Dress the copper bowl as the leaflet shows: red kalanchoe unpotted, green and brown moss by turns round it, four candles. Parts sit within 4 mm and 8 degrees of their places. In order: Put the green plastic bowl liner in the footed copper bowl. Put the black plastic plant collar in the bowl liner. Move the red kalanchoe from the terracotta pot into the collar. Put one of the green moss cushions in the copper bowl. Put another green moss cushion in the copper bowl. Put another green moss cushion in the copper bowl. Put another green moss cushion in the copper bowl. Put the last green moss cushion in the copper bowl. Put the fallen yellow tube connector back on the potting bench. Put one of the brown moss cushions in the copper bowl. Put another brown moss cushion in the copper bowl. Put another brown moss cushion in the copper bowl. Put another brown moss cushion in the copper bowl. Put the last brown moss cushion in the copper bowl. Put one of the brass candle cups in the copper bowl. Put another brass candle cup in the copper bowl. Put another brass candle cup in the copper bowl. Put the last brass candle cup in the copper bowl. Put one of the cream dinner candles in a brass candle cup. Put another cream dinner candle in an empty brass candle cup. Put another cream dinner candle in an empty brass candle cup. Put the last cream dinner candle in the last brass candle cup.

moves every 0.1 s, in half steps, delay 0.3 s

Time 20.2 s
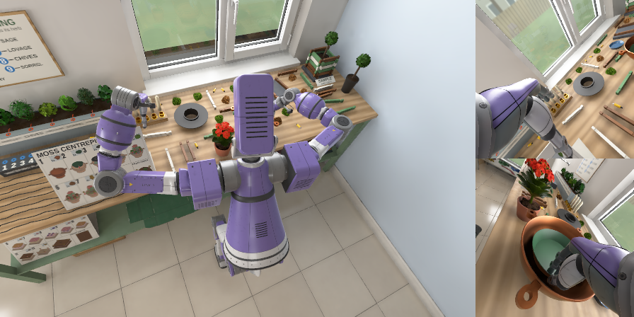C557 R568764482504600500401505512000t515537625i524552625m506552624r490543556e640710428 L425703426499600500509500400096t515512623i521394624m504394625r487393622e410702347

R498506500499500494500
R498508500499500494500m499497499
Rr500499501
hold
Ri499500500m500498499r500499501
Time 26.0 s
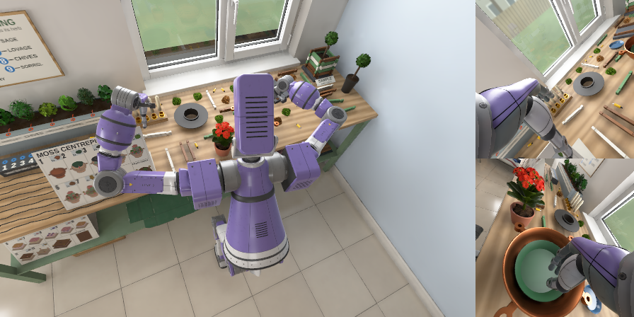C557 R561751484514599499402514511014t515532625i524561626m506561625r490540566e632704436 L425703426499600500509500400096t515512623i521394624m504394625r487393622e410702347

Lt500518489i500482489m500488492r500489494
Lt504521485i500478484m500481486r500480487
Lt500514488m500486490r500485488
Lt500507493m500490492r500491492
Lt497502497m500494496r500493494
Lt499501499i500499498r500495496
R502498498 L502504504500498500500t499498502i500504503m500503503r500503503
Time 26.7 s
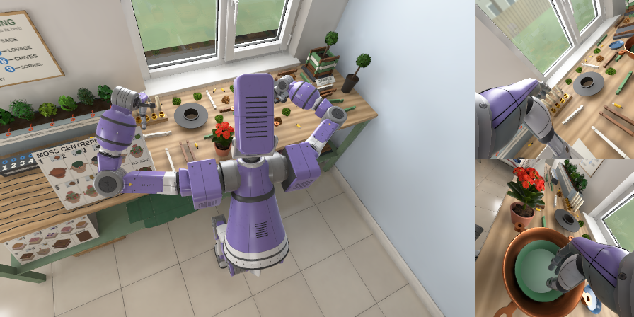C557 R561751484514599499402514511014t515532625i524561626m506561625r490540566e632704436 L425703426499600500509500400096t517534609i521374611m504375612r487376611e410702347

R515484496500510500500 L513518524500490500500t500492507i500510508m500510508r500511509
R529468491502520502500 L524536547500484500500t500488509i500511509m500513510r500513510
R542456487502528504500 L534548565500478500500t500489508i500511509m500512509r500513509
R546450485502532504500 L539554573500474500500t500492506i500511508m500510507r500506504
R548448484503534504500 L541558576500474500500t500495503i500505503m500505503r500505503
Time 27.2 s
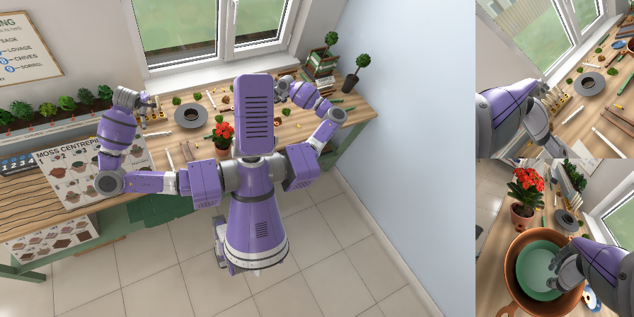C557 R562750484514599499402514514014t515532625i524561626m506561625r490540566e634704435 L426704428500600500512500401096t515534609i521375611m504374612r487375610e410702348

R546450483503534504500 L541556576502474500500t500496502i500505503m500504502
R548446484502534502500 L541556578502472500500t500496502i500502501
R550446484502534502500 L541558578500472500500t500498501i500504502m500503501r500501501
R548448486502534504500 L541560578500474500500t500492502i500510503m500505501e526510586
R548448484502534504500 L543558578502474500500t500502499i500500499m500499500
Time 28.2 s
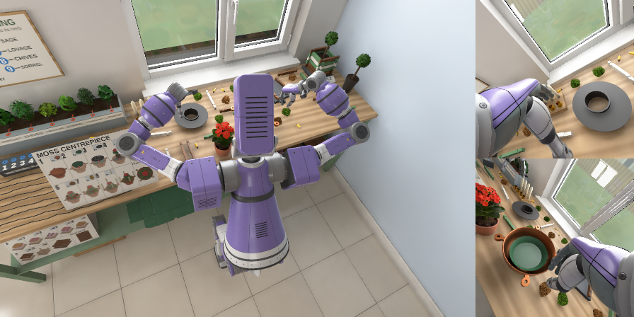C557 R588722476505600498428505570014t515532625i524561626m506561625r490540566e651701412 L447735469500600500558500418096t515517620i521391622m504390623r487388619e419707389

R544452485502532502500 L537556573502474500500e568516569
R536458488502526502500 L531544560502480500500e560512554
R529468489502520502500 L524534547502484500500e551508542
R515484494500512500500 L511518524
R504494498500504500500 L503504508
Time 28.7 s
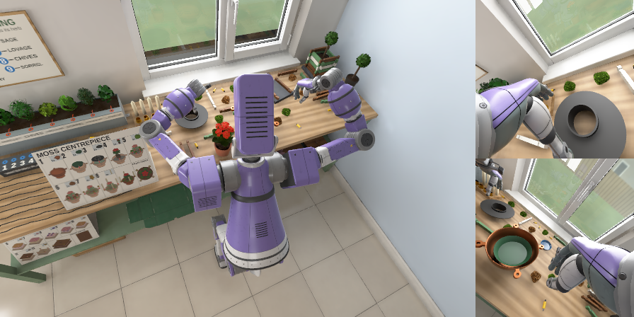C557 R600708471501600500453501588014t515532625i524561626m506561625r490540566e654701406 L458750490500600500576500435096t515516621i521389622m504389623r487388619e435713411

L498500500500500500500
hold
L500504500
L500524502
L498546502
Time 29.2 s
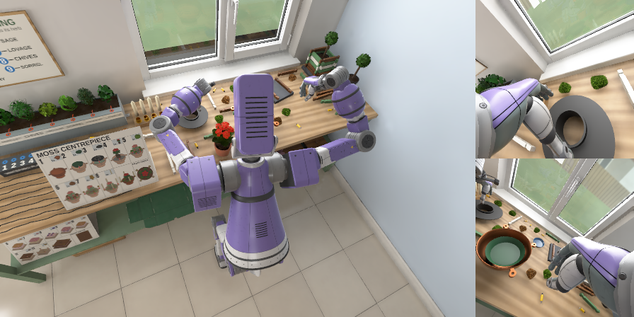C557 R604704470500600500462500593014t515532625i524561626m506561625r490540566e654701405 L461755496500600500581500441096t515516621i521389622m504389623r487388619e442714416

L498564502
L500570502500498500500
L500562502
L500542502
L500524500
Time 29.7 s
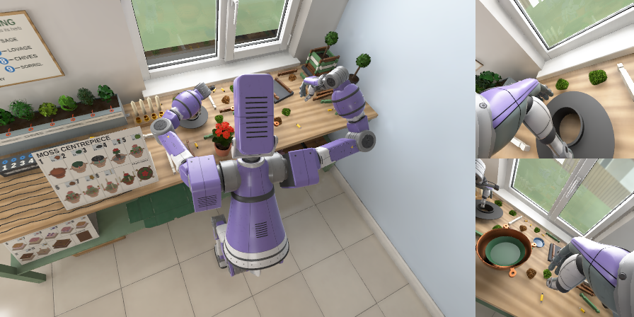C557 R604704470500600500462500592014t515532625i524561626m506561625r490540566e654701405 L461763496500600500581500441096t515516621i521389622m504389623r487388619e442719416

hold
hold
hold
Lt500496502i500507503m500506502r500506502
hold
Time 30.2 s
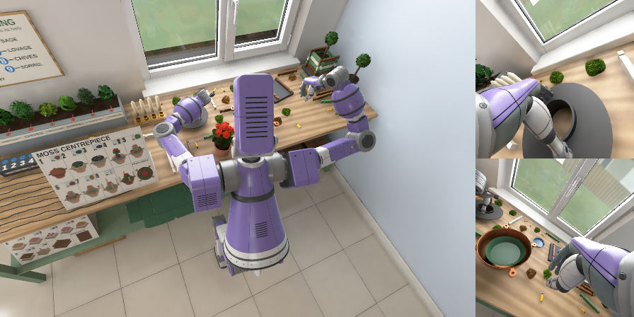C557 R604704470500600500462500592014t515532625i524561626m506561625r490540566e654701405 L461774496500600500581500441096t515516621i521389622m504389623r487388619e443724416

hold
Lt500497501i500503501m500504500r500504501
Lt500497501i500503501m500506500r500506500
Li500507500m500506500
Lm500506501r500505500
Lt500495501i500505500m500506500r500506500
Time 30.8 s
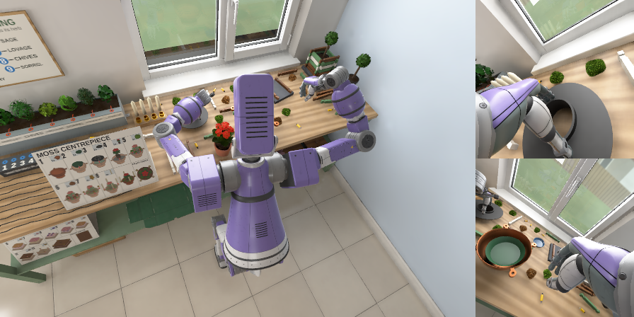C557 R604704470500600500462500592014t515532625i524561626m506561625r490540566e654701405 L461774496500600500581500441096t515512623i521397625m504396625r488395621e443724416

Lt500491501i500499500m500506500r500506500
Li500499500m500505500r500506500
Lt500498500i500501500m500501500r500505500
Lt500492502i500506501m500503501
Lt500483502i500511501m500506500
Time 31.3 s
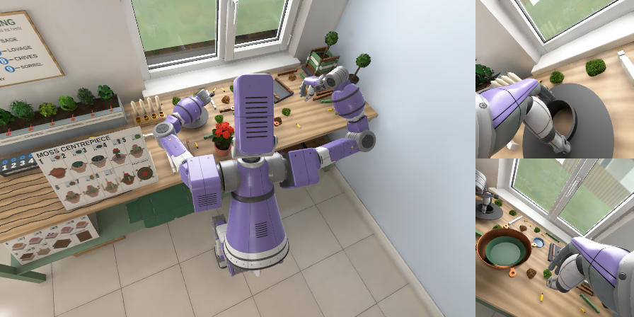C557 R604704470500600500462500592014t515532625i524561626m506561625r490540566e654701405 L461774497500600500581500441087t515505624i521403625m504404625r488405621e443724416

Lt500476502i500513501m500508500
hold
Lt500477501i499512501m500509500r500502500
Lr500504500
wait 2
L500468500e496478502
L500436500
L502424500
L502440498500502500500
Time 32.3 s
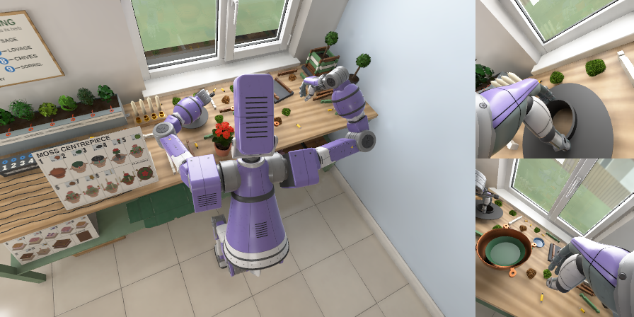C557 R604704470500600500462500592014t515532625i524561626m506561625r490540566e654701405 L461773497500600500581500441083t515503625i521405626m504405625r487409621e443724416

L500462500
hold
hold
hold
L502500500e500484502
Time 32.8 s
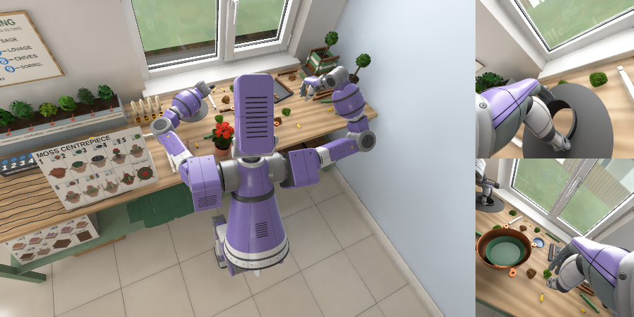C557 R604704470500600500462500592014t515532625i524561626m506561625r490540566e654701405 L461759496500600500581500441083t515503625i521405626m504405625r487410621e442717416

Lt498477501m501509500r501504500e498466502
Le498452502
Le500446502
Le502448502
Le506452503
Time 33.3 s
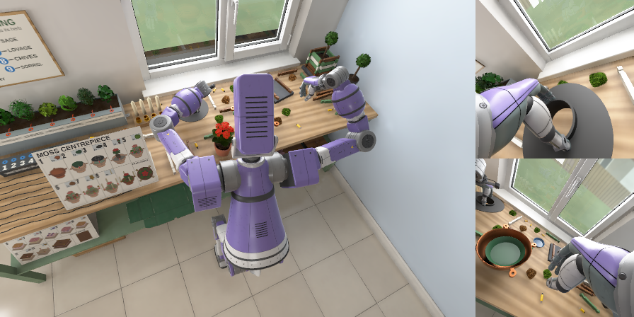C557 R604704470500600500462500592014t515532625i524561626m506561625r490540566e654701405 L461759496500600500581500441083t515503625i521406626m504405625r487410621e442713416

Le512448503
Re500496500 Le514446502
Le522436505
Le516450500
hold
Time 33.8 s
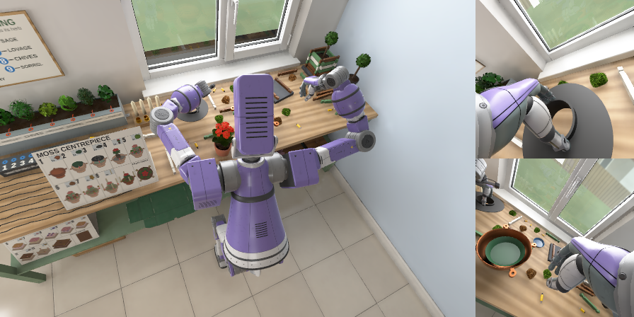C557 R604704470500600500462500592014t515532625i524561626m506561625r490540566e654701405 L461759496500600500581500441083t515503625i521406626m504405625r488410621e442701417

hold
hold
L500498500
hold
L512482497500504500500
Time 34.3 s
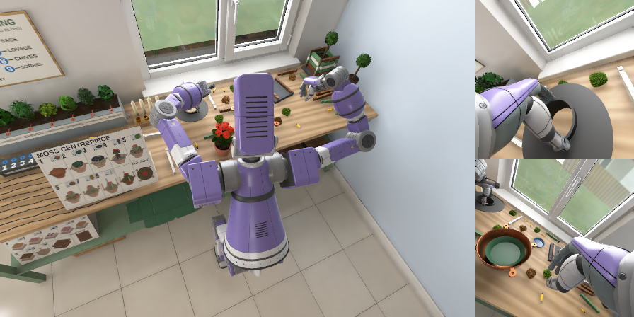C557 R604704470500600500462500592014t515532625i524561626m506561625r490540566e654701405 L461759496500600500581500441083t515503625i521406626m504405625r488410621e446691417

L531458496500510500500
L547436494500516500500t500477501e511462495
L558422491500518500500e515454494
L566426490500520502500e517462496
L572432491500524500500e520464498
L576452489498526500500e522472501
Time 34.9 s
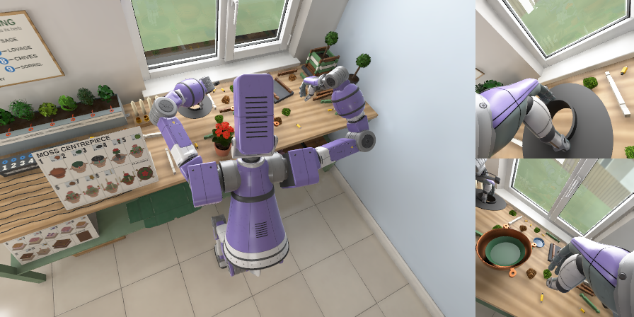C557 R604704470500600500462500592014t515532625i524561626m506561625r490540566e654701405 L468749495500600500575500434083t515503625i521406626m504405625r488410621e446687416

L588464487500528500500e526478505
L596482486500530500500e529486510
L598492486500532500500e531492512
L600498486498534500500e535496514
L600500486500534498500e536498517
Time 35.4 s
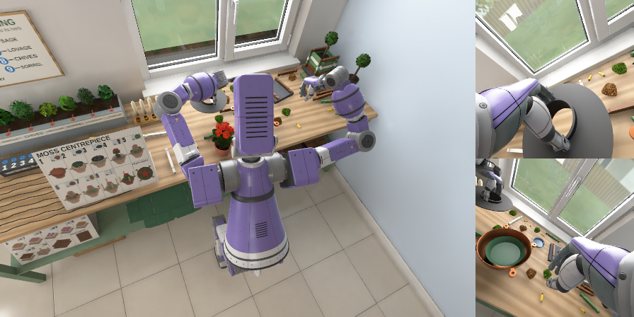C557 R604704470500600500462500592014t515532625i524561626m506561625r490540566e654701405 L490735492499600500558501418083t515503625i521406626m504405625r488410621e452678416

L600500486500532498500e538500517
L601500484500532500500e546500518
L603500484500534500500e548500516
L603500484500534500500e548504516
L603500484500534500500e550508516
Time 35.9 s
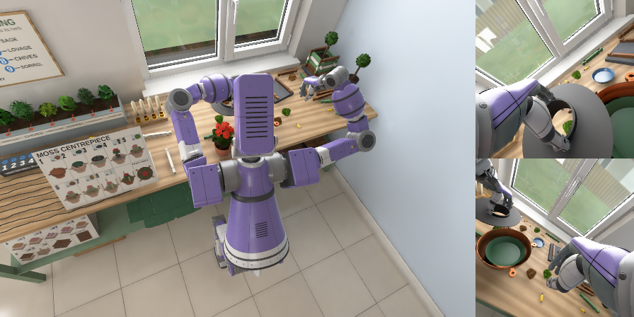C557 R604704470500600500462500592014t515532625i524561626m506561625r490540566e654701405 L517734489500600500530500404083t515503625i521406626m504405625r488410621e462677420

L600500486500534498500e553508514
L588500487498530498500e547506510
L568498490500522498500e537514511
L541498495500514500500e521516509
L516500498
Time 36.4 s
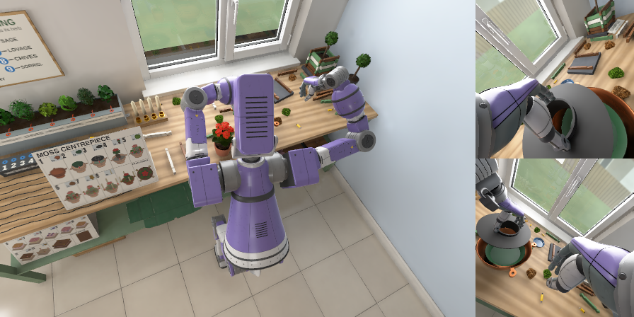C557 R604704470500600500462500592014t515532625i524561626m506561625r490540566e654701405 L545735485499600500498500400083t515503625i521406626m504405625r488410621e476678425

hold
hold
L498504500
L498526500e491530509
L498550500e490562519
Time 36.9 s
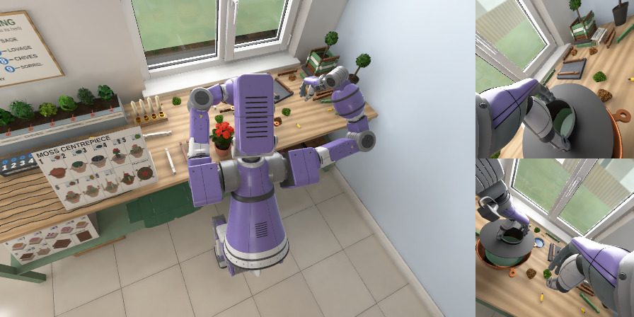C557 R604704470500600500462500592014t515532625i524561626m506561625r490540566e654701405 L553735484499600500489500401083t515503625i521406626m504405625r488410621e482680426

L498564502500500498500e486572518
L498564502e488570515
L500556500e497558510
L500546500e501538506
L500540500t501478501r500504501e500520502
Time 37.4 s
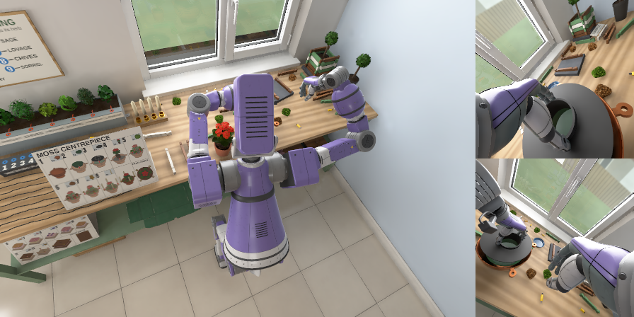C557 R604704470500600500462500592014t515532625i524561626m506561625r490540566e654701405 L552746484500600500489500401083t515503625i521406626m504405625r488410621e480691429

L500538498
L502522498
L500506500
hold
hold
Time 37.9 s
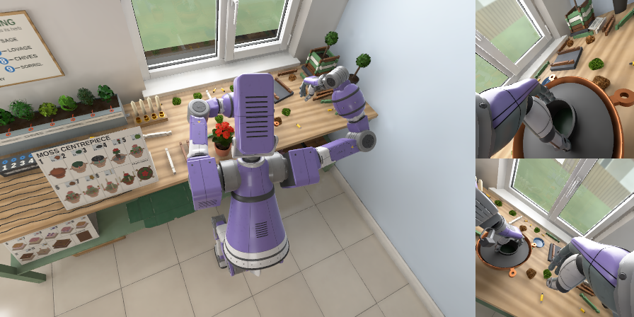C557 R604704470500600500462500592014t515532625i524561626m506561625r490540566e654700405 L552758484500600500489500401083t516503625i521406626m504405625r487410622e479701431

Lt499478501r500502500
L500504500
L500508500
L500512500e502516502
L500510500e500522502
L500510500e502522502
L500510500t498478501e498514500
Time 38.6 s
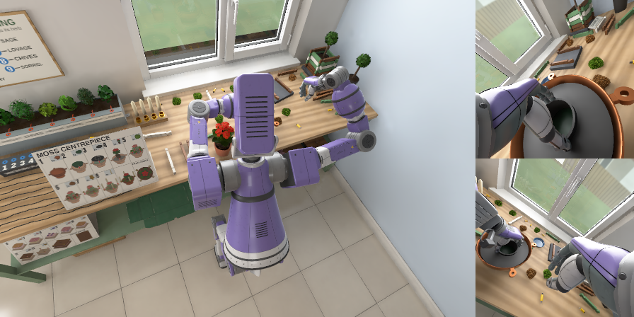C557 R604704470500600500462500592014t515532625i524561626m506561625r490540566e654701405 L552759484500600500489500401083t516503625i521406626m504405625r487410622e479702431

Le498510500
L500498500
hold
L500500500
hold
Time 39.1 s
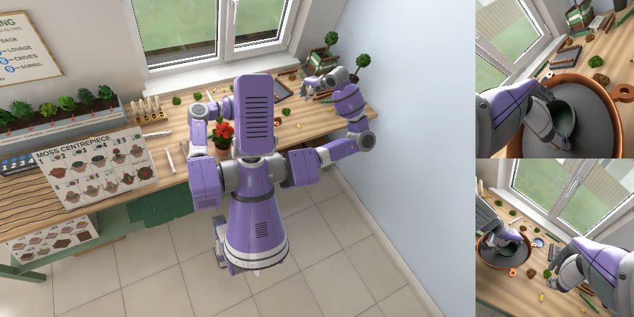C557 R604704470500600500462500592014t515532625i524561626m506561625r490540566e654701405 L552761484500600500489500401083t515503625i521406626m504405625r487410622e479706431

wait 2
Lt499489501i500506501m500504500r501501500
Lt500499500i500500501m500500501r500500501
Lt500501500i500499500m500499500r500499500
Lt500501500i500498500m500498500r500498500
Lt500502501i500498500m500498500r500498500
Lt500502500i500497500m500497500r500497500
Lt500507499i500492499m500490500r500490500
Lt500509497i500489497m500485498r500486498
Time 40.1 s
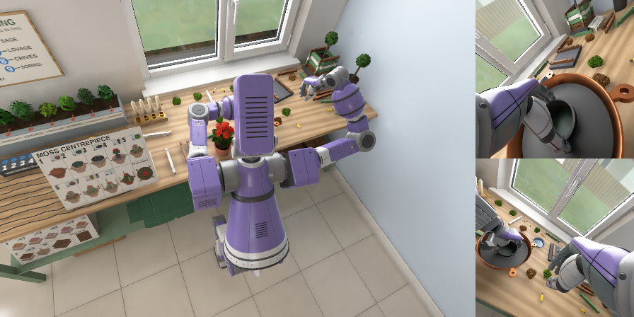C557 R604704470500600500462500592014t515532625i524561626m506561625r490540566e654701405 L552760484500600500489500401088t515506624i521403626m504403625r487407622e479707431

Lt501506497m500488497r500487498
Li500496498m500496498r500492498
Lt500501500m500501500
Lt502501500
hold
Lt500500499m500501500
